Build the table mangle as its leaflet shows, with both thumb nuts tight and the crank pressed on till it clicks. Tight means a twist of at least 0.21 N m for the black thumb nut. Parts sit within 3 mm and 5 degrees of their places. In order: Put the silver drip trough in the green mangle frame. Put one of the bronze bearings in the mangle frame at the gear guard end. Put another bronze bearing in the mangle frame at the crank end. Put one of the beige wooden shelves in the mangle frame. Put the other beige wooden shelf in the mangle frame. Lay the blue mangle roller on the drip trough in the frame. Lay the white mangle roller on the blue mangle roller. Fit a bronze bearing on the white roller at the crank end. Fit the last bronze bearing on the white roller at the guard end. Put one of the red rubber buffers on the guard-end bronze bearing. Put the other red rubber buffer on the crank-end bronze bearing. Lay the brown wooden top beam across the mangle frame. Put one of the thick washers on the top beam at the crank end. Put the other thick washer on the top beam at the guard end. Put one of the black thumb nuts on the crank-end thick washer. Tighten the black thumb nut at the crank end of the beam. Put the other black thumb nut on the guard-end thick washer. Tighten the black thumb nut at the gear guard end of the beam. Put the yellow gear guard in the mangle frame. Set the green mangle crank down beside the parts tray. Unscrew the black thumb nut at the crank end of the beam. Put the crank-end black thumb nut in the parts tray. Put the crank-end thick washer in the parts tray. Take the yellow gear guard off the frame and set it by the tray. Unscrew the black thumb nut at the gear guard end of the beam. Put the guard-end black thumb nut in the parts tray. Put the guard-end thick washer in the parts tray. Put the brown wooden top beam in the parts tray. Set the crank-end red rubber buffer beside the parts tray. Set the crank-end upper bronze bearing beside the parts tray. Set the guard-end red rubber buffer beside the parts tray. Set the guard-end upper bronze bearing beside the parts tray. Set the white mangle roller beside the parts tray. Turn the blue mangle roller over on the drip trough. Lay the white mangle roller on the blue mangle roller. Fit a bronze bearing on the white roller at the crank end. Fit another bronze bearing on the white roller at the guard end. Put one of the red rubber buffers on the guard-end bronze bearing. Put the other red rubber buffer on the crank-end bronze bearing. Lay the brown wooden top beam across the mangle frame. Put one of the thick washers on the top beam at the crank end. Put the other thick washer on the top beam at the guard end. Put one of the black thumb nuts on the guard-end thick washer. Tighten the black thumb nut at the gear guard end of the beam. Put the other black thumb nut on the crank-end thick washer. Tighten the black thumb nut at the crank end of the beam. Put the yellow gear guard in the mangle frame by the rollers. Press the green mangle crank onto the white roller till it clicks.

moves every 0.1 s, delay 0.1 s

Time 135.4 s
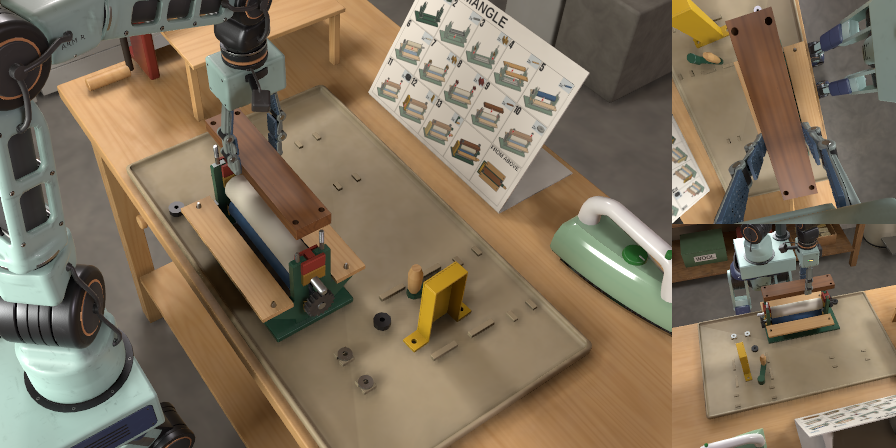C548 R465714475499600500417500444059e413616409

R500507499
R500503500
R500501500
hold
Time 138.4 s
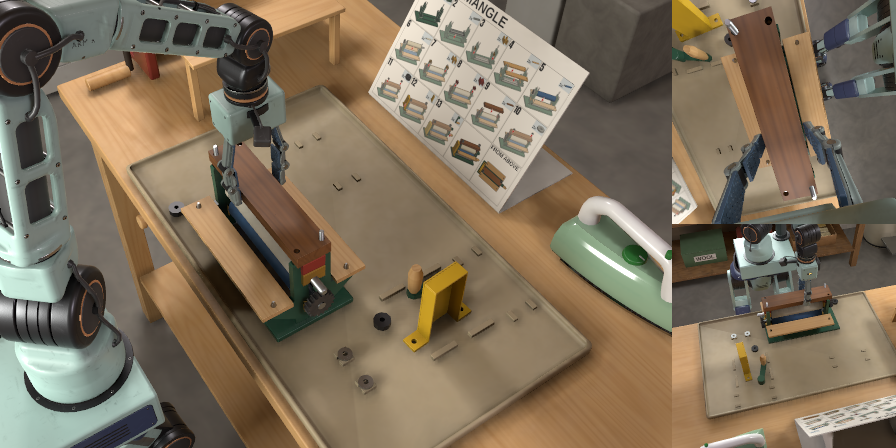C548 R465728475500600499418500443072e414617416

R500499499
R501491499
R502481496
R509473486
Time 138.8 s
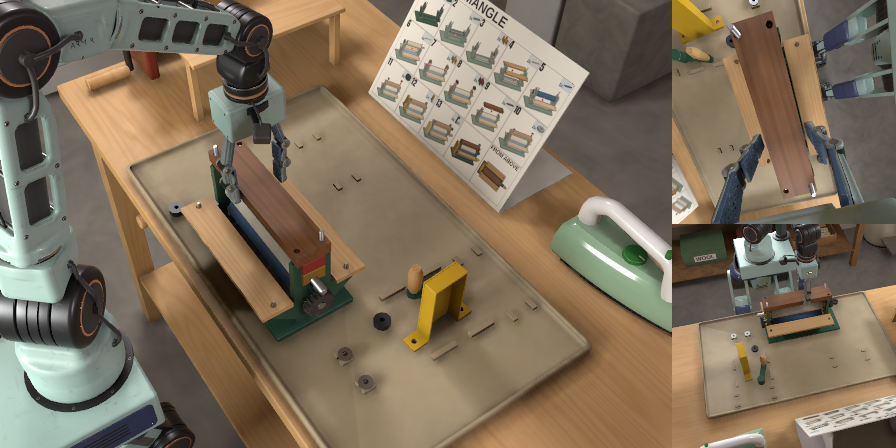C548 R466722474501600499418500443072e414617413

R517472475500500500468
R525481465
R528492459
R530499457
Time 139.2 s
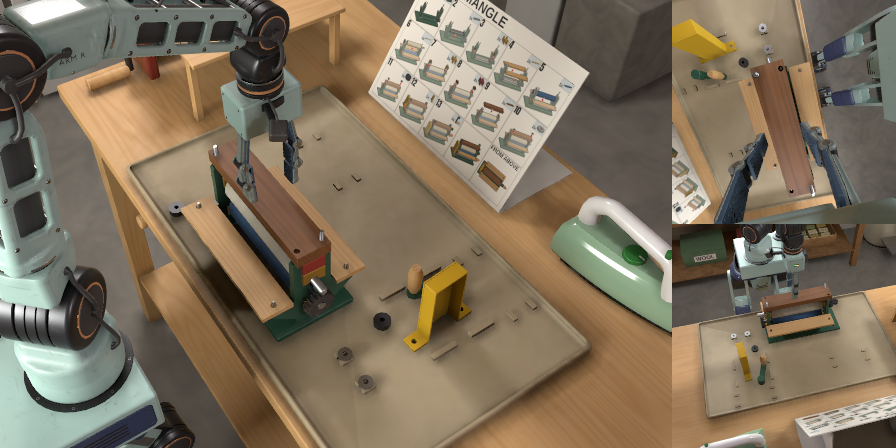C548 R475715461501600500418500443047e414616404

R531500455
R531500456
R530499456499500500500
R530499456
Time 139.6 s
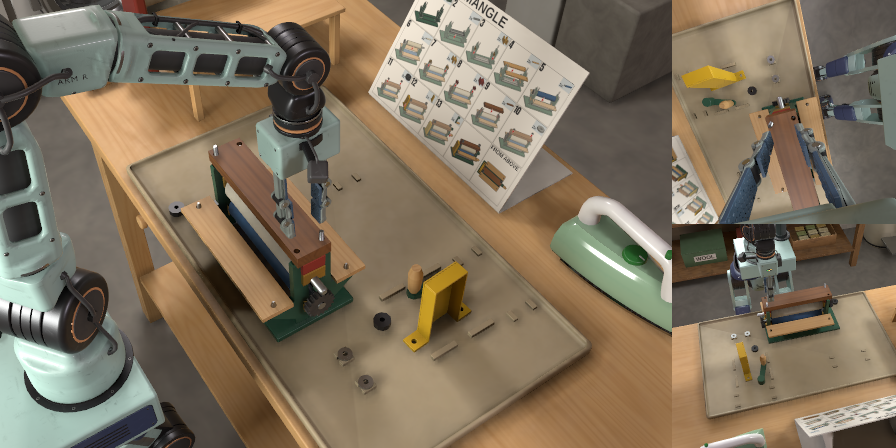C548 R488715442500600500418500443040e415616402

R531500456
R531501457
R530504457e514504521
R528514460e519506527
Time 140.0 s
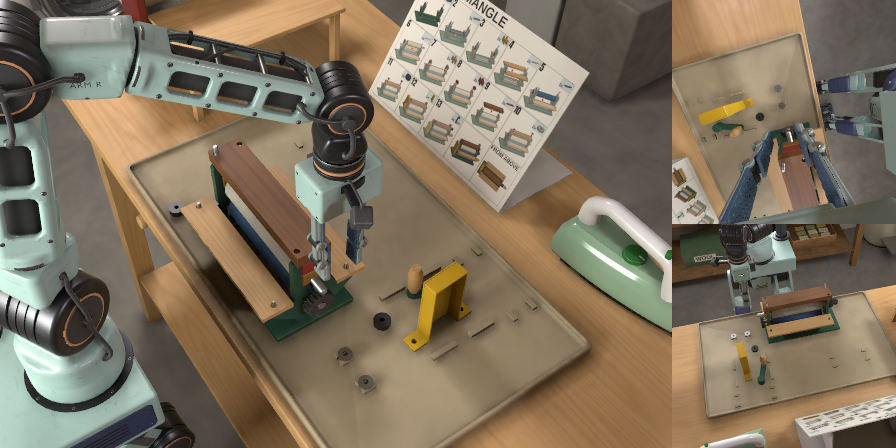C548 R501716423499600500418499443040e420617409

R525525466
R518538475
R510547486500500500500
R504551495
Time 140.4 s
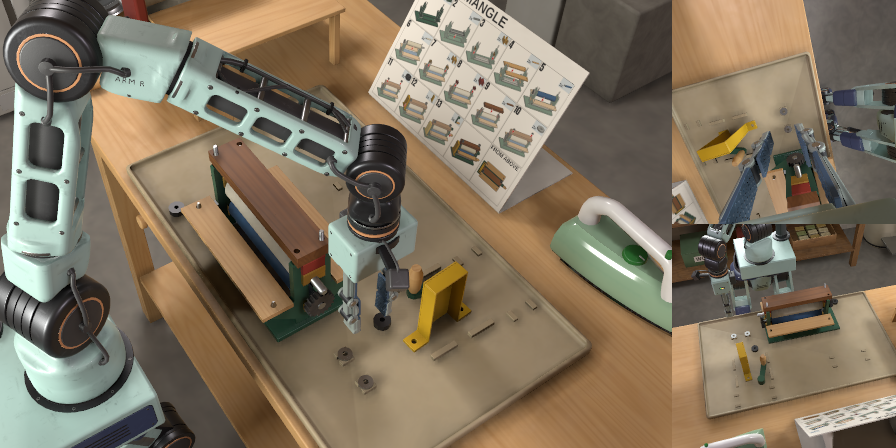C548 R509734411498600500418499443040e432621420

R501552500
R499550501
R499545501
R500535501
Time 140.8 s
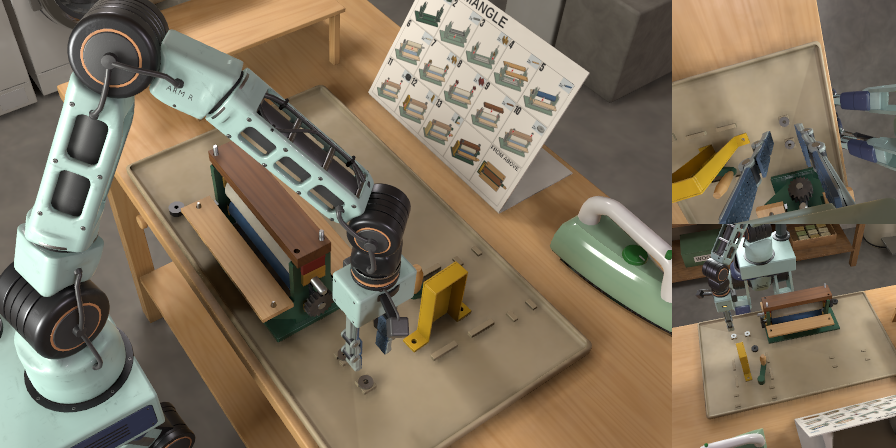C548 R509755411498600500418499443040e443628427

R500525501
R499515501
R499509500
R500505500
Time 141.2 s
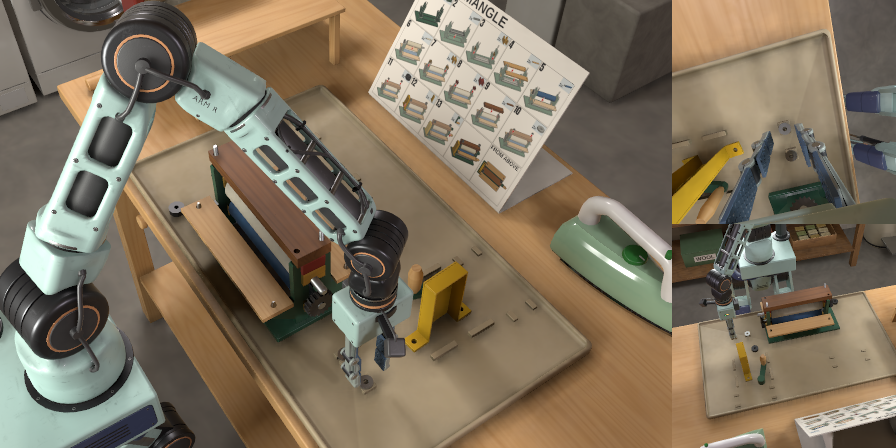C548 R509761411499600500418499443040e448631429

hold
hold
R500500500
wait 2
R500507500
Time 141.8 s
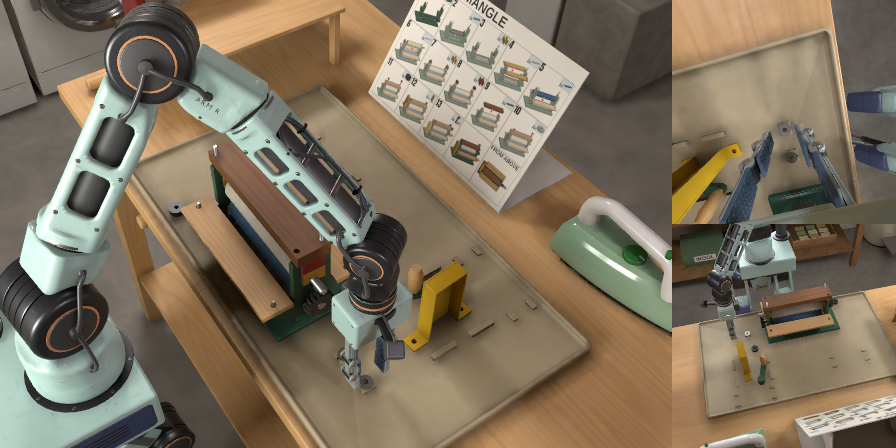C548 R509761411499600500418499443040e448631429

R499513501500501500500
R499515500
R499513500
R500510500
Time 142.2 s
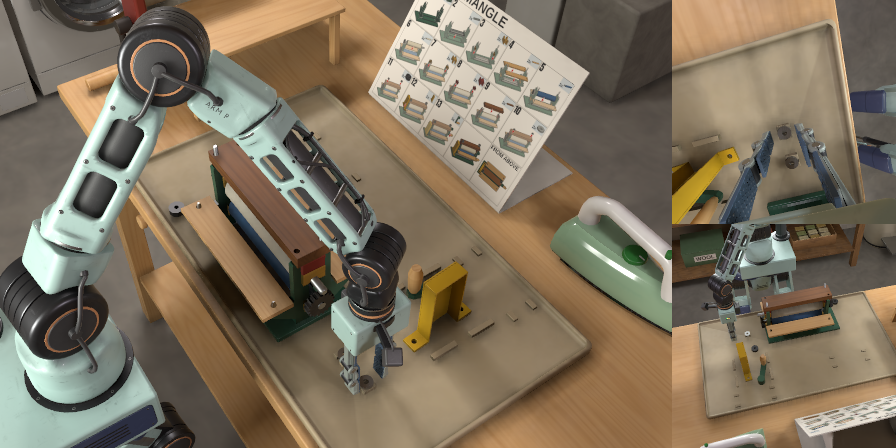C548 R509768411499600500417499444040e452633430

R500506500
hold
R500501500
R500501501500500500460
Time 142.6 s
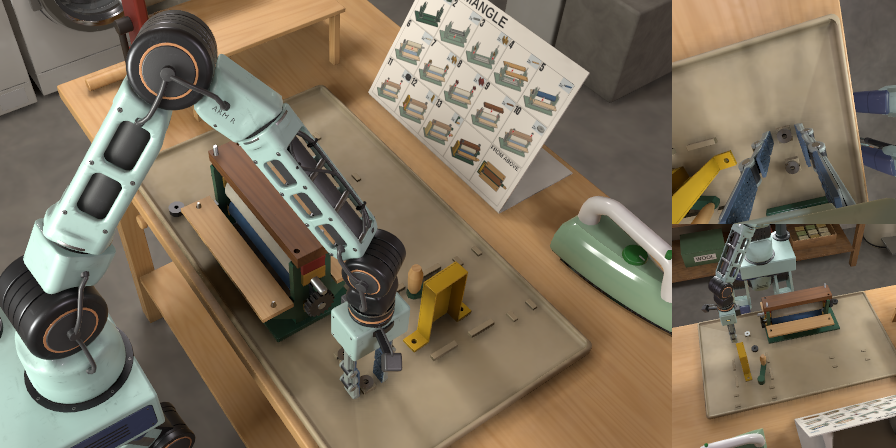C548 R509769411499600500417499443040e453634430

hold
R500500500
hold
hold
